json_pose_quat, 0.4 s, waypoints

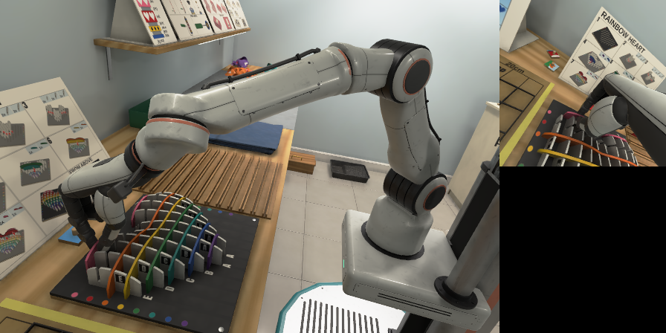R 676 422 891, 6 1 -100, 100 -4 6, 0, tips 22 56 176, 23 76 178, 9 65 90, -14 61 80, -31 60 73. Base. Camera 344 783 1302, 17 -87 -46, -96 -25 12
{"arm": {"position": [0.676, 0.422, 0.891], "rotation": [0.016, 0.719, 0.694, 0.023], "gripper": 0.000, "thumb": [0.022, 0.056, 0.176], "index": [0.023, 0.076, 0.178], "middle": [0.009, 0.065, 0.090], "ring": [-0.014, 0.061, 0.080], "little": [-0.031, 0.060, 0.073]}, "base": [0.000, 0.000, 0.000]}

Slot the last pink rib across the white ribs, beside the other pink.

{"arm": {"position": [0.676, 0.423, 0.880], "rotation": [0.016, 0.719, 0.694, 0.024], "thumb": [0.024, 0.068, 0.172], "index": [0.025, 0.063, 0.173], "middle": [0.009, 0.065, 0.089], "ring": [-0.014, 0.061, 0.079]}}
